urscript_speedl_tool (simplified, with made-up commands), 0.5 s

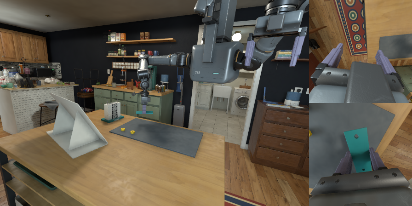R -67 320 1068, 0 100 0, -7 0 100, 49. L 336 -38 432, 0 100 0, -73 0 69, 94. Base. Camera 432, 1 23 97, 100 -5 0

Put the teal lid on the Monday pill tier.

right: speedl(in_tool([0.207, 0.082, -0.072, -0.01, 0.01, -0.79]), a=5)
right: rq_move(148)
left: speedl(in_tool([0.000, 0.000, 0.000, 0.00, 0.00, 0.00]), a=5)
left: rq_move(0)
set_base([0.000, 0.000, 0.000])
